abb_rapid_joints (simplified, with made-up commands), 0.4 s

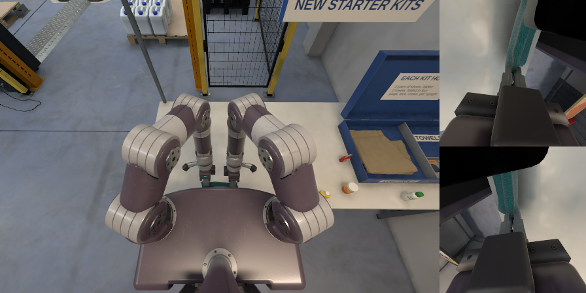R joints -25 50 46 87 28 19 -94, 252 -65 892, -36 0 -93, 93 0 -36, 8. L joints -24 50 47 85 27 19 -93, 259 65 890, -35 0 -94, -94 1 35, 8. Torso joints 898. Base. Head 0 62. Camera 7 0 1755, 47 0 -88, 0 -100 0
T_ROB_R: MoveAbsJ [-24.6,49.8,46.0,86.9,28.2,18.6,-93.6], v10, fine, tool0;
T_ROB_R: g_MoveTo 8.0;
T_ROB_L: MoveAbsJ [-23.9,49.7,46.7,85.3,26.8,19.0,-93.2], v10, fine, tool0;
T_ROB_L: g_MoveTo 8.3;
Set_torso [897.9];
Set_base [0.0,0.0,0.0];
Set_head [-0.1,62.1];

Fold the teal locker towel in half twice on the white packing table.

T_ROB_R: MoveAbsJ [-23.6,51.1,43.8,86.8,25.5,23.9,-91.8], v30, fine, tool0;
T_ROB_R: g_MoveTo 5.4;
T_ROB_L: MoveAbsJ [-23.3,51.0,44.4,85.2,24.1,24.0,-91.1], v30, fine, tool0;
T_ROB_L: g_MoveTo 6.5;
Set_base [0.1,0.0,0.0];
